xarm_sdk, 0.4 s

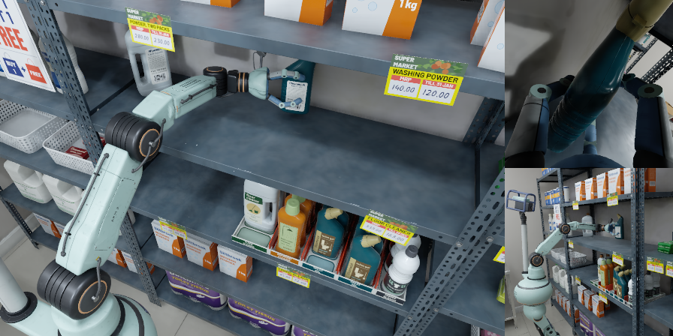R 707 -288 498, 35 -94 -1, -94 -35 1, 65, tips 0 -31 151, 37 26 147, -37 26 147. Base. Camera -231 -556 1071, 66 30 -69, 41 -91 0
arm.set_servo_cartesian([707.0, -287.5, 498.2, 157.6, -89.1, -47.0])
arm.set_gripper_position(389)
arm.move_thumb(0.0, -30.8, 150.7)
arm.move_index(36.8, 26.0, 147.3)
arm.move_middle(-37.4, 26.3, 146.8)
base.move(0.0, 0.0, 0.0)

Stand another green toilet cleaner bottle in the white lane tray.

arm.set_servo_cartesian([694.1, -287.6, 499.8, 154.9, -89.1, -41.2])
arm.set_gripper_position(297)
arm.move_thumb(0.0, -9.9, 143.5)
arm.move_index(29.6, 5.9, 144.0)
arm.move_middle(-26.9, 3.8, 142.6)
base.move(-0.1, 0.0, 0.0)
